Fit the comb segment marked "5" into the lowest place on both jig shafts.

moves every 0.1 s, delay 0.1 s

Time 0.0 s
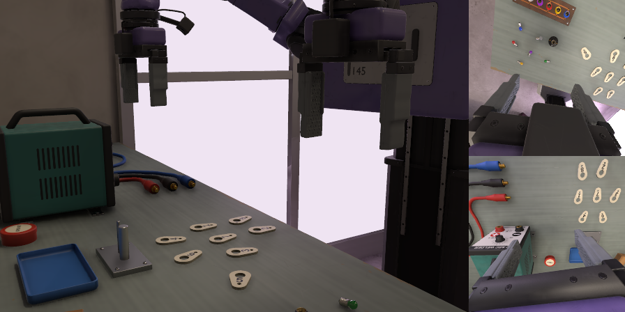C512 R455518462500600500564500423094e481445540 L528521373500600500436500577094e588426416

hold
R500502500 L500502500
R500509500e500509500 L500509500e500509500
R500518500e500518500 L500518500e500518500
R500528500e500527500 L500528500e500526500
R500534500e499531500 L500534500e498531499
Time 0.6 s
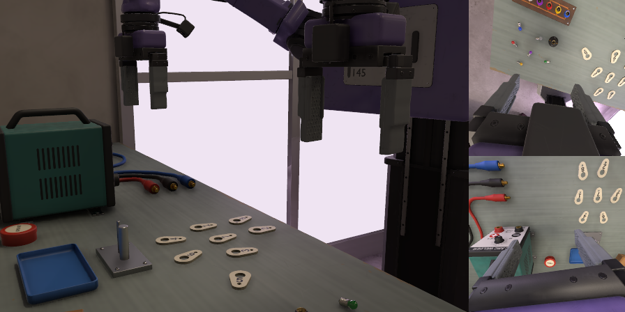C512 R455520462500600500564500423094e481447540 L528523373500600500436500577094e587428416

R500535500e499532500 L500535500e499531499
R500532500e499531500 L501533500e499531499
R500530500e500530500 L500530500e500529500
R500528500e500529500 L500528500e500529500
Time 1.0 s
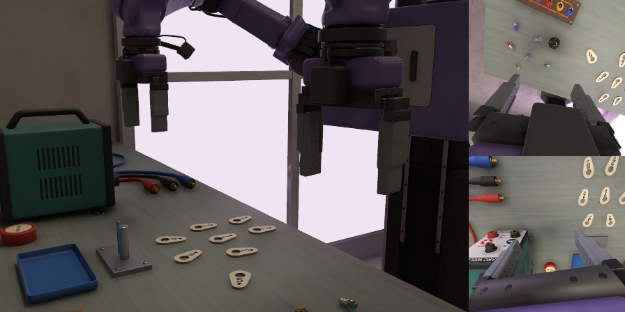C512 R455530462500600500564500423094e481457540 L528534373500600500436500577094e587437415

R500524500e501527500 L500524500e502527501
R500517500e502521500 L500517500e502522502
hold
hold
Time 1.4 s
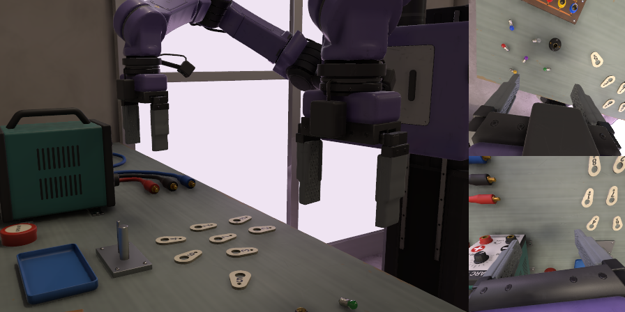C512 R455538462500600500564500423094e481465540 L528541373500600500436500577094e587446416

hold
hold
hold
R509503486500505500474 L502500498
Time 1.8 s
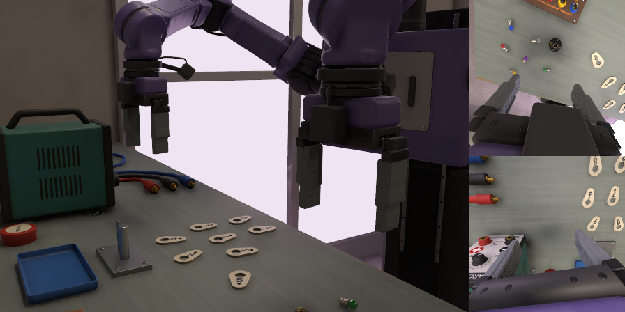C512 R455539462500600500564500423094e482466540 L528542373500600500436500577094e588447416

R518506472500510499500 L505500495
R529509455500514499500 L509500490
R535511443500515499500 L513500484
R539512437500516499500 L516500480
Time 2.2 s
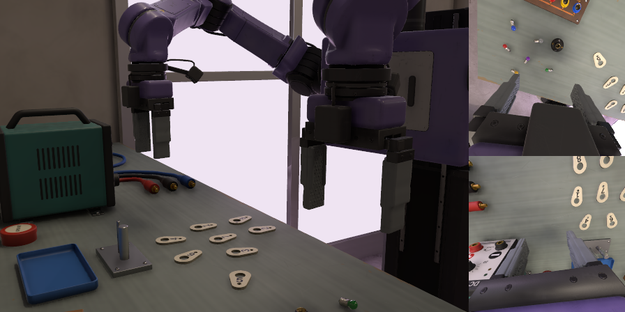C512 R460541454501600500556500417068e482467534 L529542371500600500436500577094e588447415

R541513435500516499500 L519500477
R542513434500516498500 L520500475
R542513434499516499500 L521500475
R542513433499516499500 L520500476
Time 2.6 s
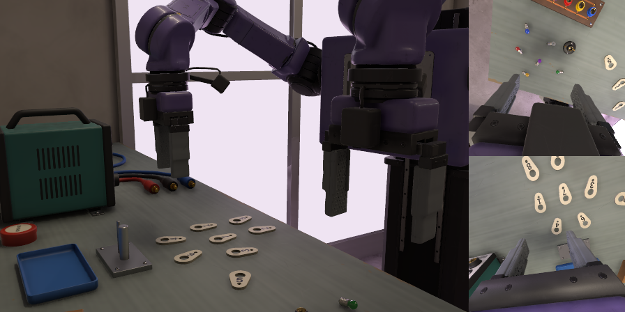C512 R472544434502600501541500409068e484469517 L535542364500600500436500577094e591447412

R542513433499517499500e527519439 L518500478
R542513433499517499500e533522438 L514500483
R541515435499516499500 L510500487
R539518439499516499500 L506500493
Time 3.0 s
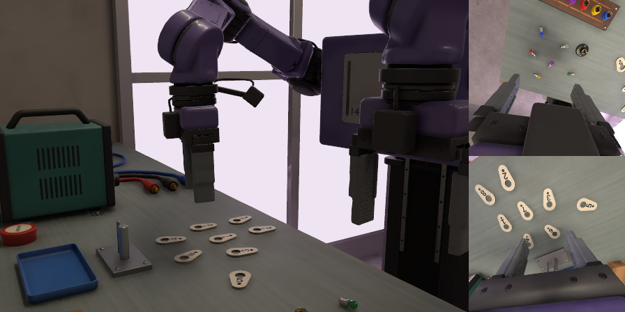C512 R485548414503600501524500403068e492475497 L540542358500600500436500577094e594447409

R535521445500516499500
R528526455500516499500 L501500499
R522530466500516499500
R514530478499515499500
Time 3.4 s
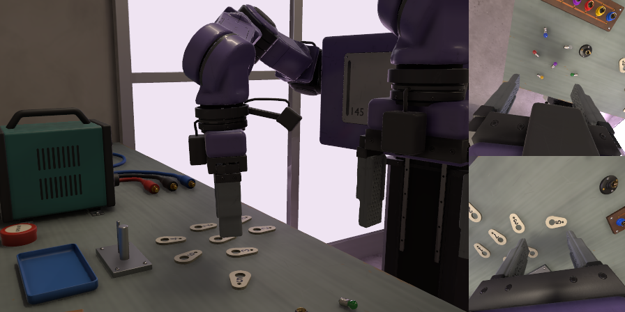C512 R496555397505600501507501400068e504486481 L541542356500600500436500577094e595448408

R507527488499512500500
R502518495499508500500
R500510498
hold
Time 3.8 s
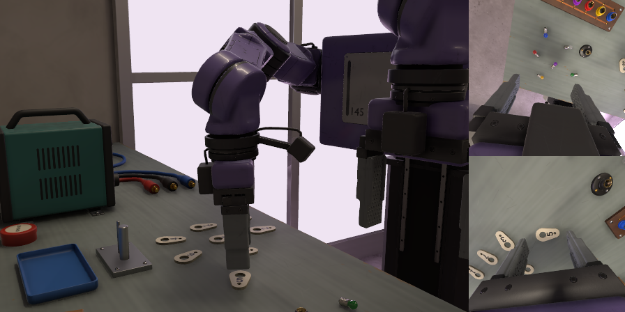C512 R498563393505600500495500400068e509495475 L541542356500600500436500577094e595448408

hold
hold
R500510500500500500494
R501518500
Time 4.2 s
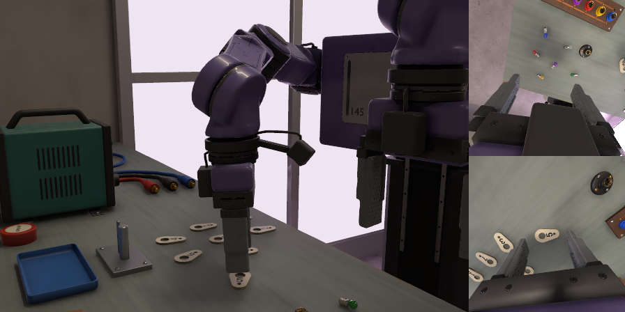C512 R498563393505600500494500400066e509495475 L541542356500600500436500577094e595448408

R501523500
R501521499
R500515500
R500509500
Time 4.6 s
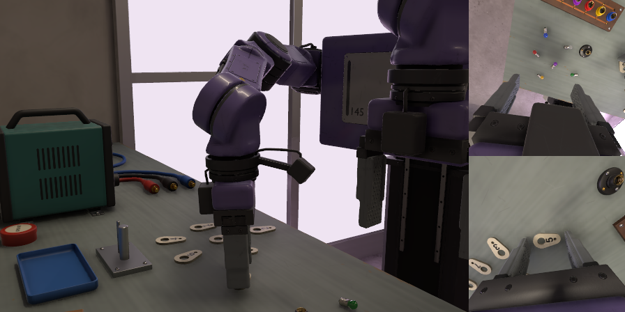C512 R499570393505600500494500400062e510499475 L541542356500600500436500577094e595448408

R499504500
hold
hold
R500500500500500500460
R500500500500500500460
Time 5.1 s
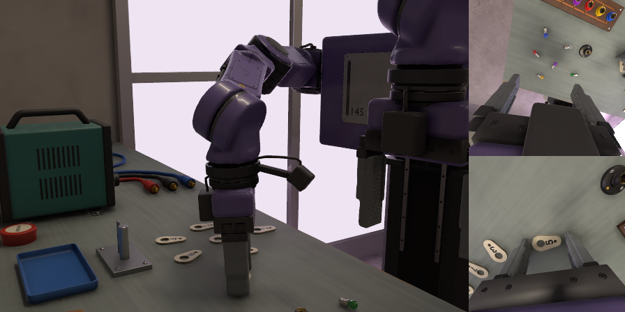C512 R498571393505600500494500400062e510500474 L541542356500600500436500577094e595448408

R500500500500500500460
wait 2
R500500501500500500460
R500500500500500500490
R500500500500500500490
R500500500500500500490
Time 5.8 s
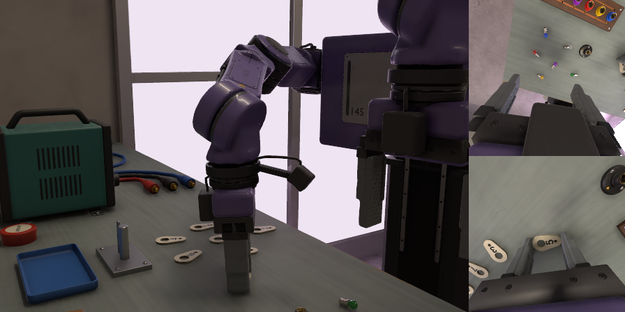C512 R498571393505600500494500400049e510500474 L541542356500600500436500577094e595448408

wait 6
R500494500
R500487500500501500500
R499478501500509500500
R498472501500520500500
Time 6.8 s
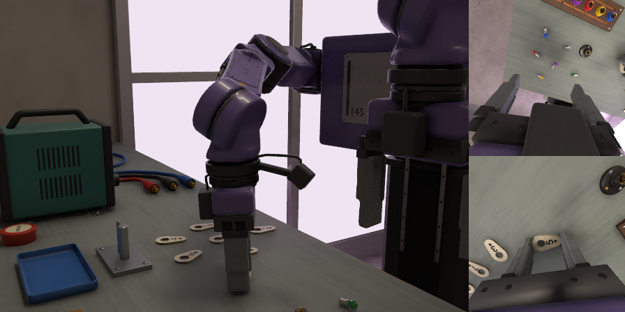C512 R498570393505600500494500400049e510500474 L541542356500600500436500577094e595448408

R495469503500533500500
R491469504500542500500
R485471506500548500500
R480475508500551499500
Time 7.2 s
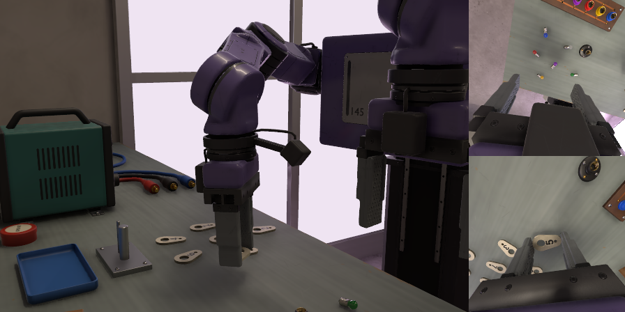C512 R497561393504600498467500406049e508493476 L541542356500600500436500577094e595448408

R475480510500552499500e489481512
R473485512500553500500
R470490513500553500500
R469493514500553500500
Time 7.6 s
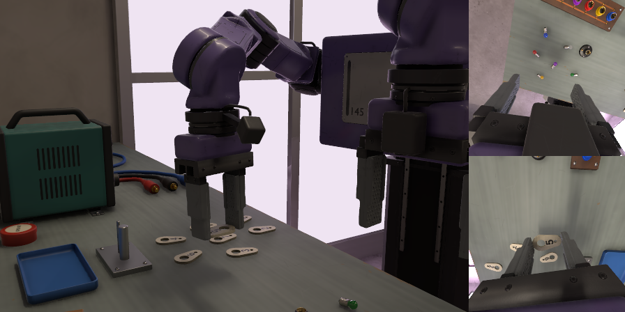C512 R490555396504600496423500437049e504487480 L541542356500600500436500577094e595448408

R468496514500553500500
R467499514500553500500
R468501514500552500500
R468501514500552500500
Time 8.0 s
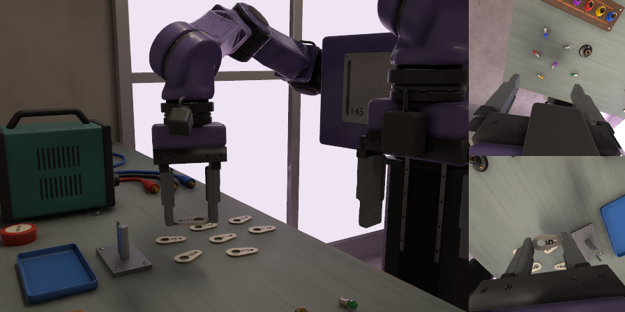C512 R481553400501600495401500488049e500485484 L541542356500600500436500577094e595448408

R468501514500552500500
R468501514500553500500
R470502514500553500500
R472502513501552501500
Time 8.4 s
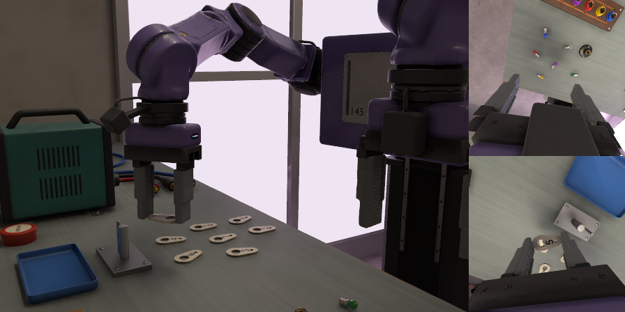C512 R471553404498600495410500543049e497485486 L541542356500600500436500577094e595448408

R477501511501544501500
R482501508501535500500
R488500505500522500500
hold
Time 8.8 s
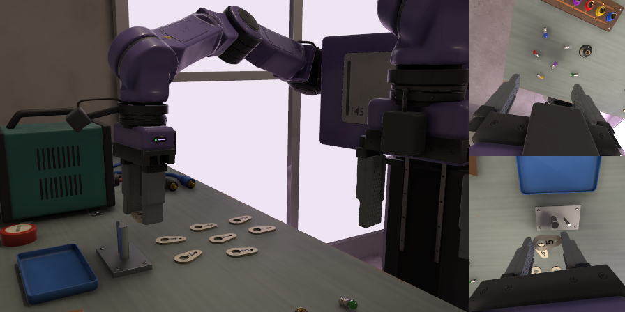C512 R463554408496600497441500581049e496486486 L541542356500600500436500577094e595448408

hold
hold
hold
hold
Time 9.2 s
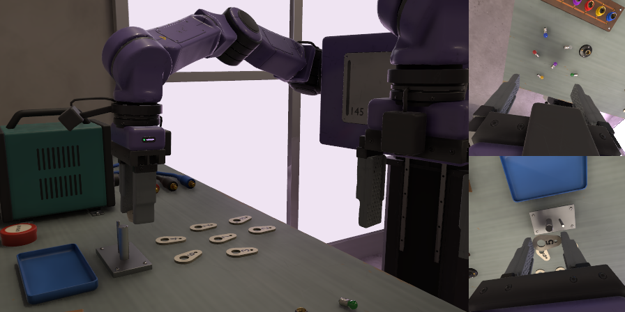C512 R461554409495600497450500586049e496487486 L541542356500600500436500577094e595448408

R490501503
R481502505
R479505505500501500500
R483506504
R491507502
